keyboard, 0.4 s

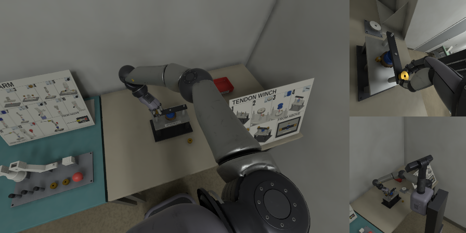R -87 573 391, -1 100 0, 81 1 -58, 17, tips 13 25 104, 20 56 105, 5 54 104, -8 35 48. Base. Head -24 57. Camera 743, 0 84 54, 100 0 0

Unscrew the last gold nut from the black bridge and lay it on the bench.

> q48 x15 ring 0 1 -1
